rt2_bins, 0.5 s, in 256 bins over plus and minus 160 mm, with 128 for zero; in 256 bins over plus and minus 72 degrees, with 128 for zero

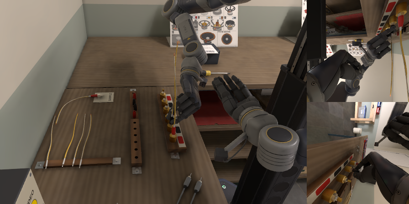R 312 5 64, 74 28 -62, -35 94 0, 0, tips 15 36 125, 16 58 127, 6 45 63, -10 43 56, -22 42 51. L 204 33 196, 34 -82 46, 48 57 66, 0, tips 15 -41 123, 22 -51 126, 4 -50 125, -12 -51 122, -27 -53 109. Base. Camera 466 542 493, -14 -82 -56, -99 15 3

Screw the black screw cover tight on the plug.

0 130 127 129 128 128 193 224 128 119 129 127 140 128 128 128 131 128 128 130 128 128 128 128 128 128 128 128 128 255 128 128 128 128 128 128 128 128 128 128 128 128 128 128 128 128 128 128
